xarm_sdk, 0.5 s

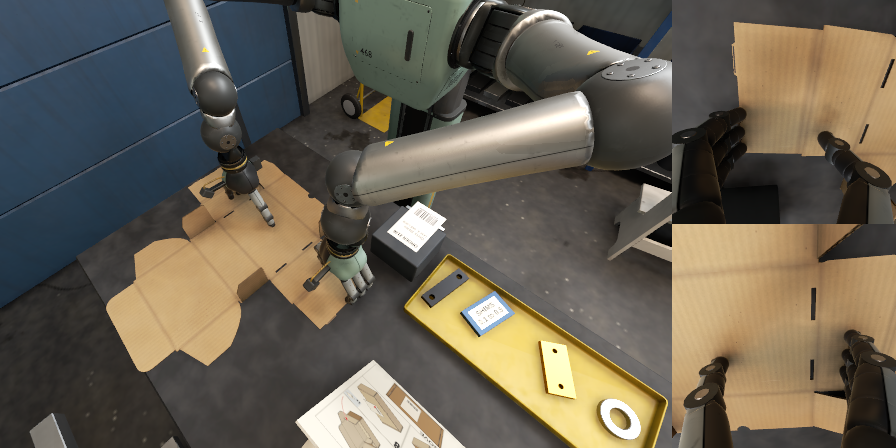R 522 -99 17, 0 0 -100, -3 -100 0, 126, tips 0 -75 145, 23 75 146, 0 75 147, -23 74 146. L 516 207 24, 0 -11 -99, -3 -99 11, 84, tips 0 49 145, 23 -50 146, 0 -53 146, -23 -52 146. Base. Camera 708 421 632, -38 -42 -82, -69 72 -5
right.set_servo_cartesian([522.1, -99.3, 17.1, 179.9, 0.0, -1.9])
right.set_gripper_position(850)
right.move_thumb(0.0, -74.9, 145.0)
right.move_index(23.0, 74.6, 146.3)
right.move_middle(0.0, 74.7, 146.6)
right.move_ring(-23.0, 74.4, 146.3)
left.set_servo_cartesian([515.6, 207.3, 23.7, 173.8, -0.3, -1.9])
left.set_gripper_position(566)
left.move_thumb(0.0, 48.8, 145.0)
left.move_index(23.0, -50.2, 146.4)
left.move_middle(0.0, -52.9, 146.2)
left.move_ring(-23.0, -51.7, 146.3)
base.move(0.0, 0.0, 0.0)

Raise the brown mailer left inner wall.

right.set_servo_cartesian([521.3, -98.4, 6.6, 179.8, 0.3, -1.9])
right.set_gripper_position(788)
right.move_thumb(0.0, -73.7, 145.6)
right.move_index(23.0, 68.6, 148.3)
right.move_middle(0.0, 70.1, 148.5)
right.move_ring(-23.0, 69.0, 148.3)
left.set_servo_cartesian([515.5, 196.7, 43.8, 172.2, -0.2, -2.1])
left.set_gripper_position(465)
left.move_thumb(0.0, 49.6, 144.9)
left.move_index(23.0, -38.1, 146.9)
left.move_middle(0.0, -32.7, 145.8)
left.move_ring(-23.0, -35.2, 146.9)
